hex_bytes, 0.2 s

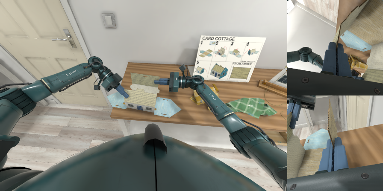R 74 390 441, -96 17 23, 22 -11 97, 1. L -88 399 344, 69 60 -40, 20 37 91, 1. Base. Head 4 49. Camera 524, 0 76 65, 100 0 0

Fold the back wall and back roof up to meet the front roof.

81C75E7FA7CA7FB6A0FF57DC89C7E09167F76B6FFF800800800800800
